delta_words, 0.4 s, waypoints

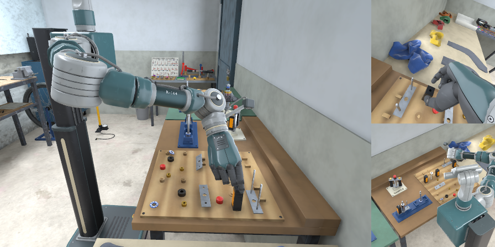R 142 352 451, 34 94 -1, -3 0 -100, 20, tips 15 23 124, 15 72 125, 6 44 74, -10 40 66, -22 39 59. Base. Camera 440, 0 38 92, 100 -1 0

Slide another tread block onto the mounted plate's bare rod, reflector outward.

R left 1 down 30 close 1t500500500i500499500m500500500l500500500 B500500500
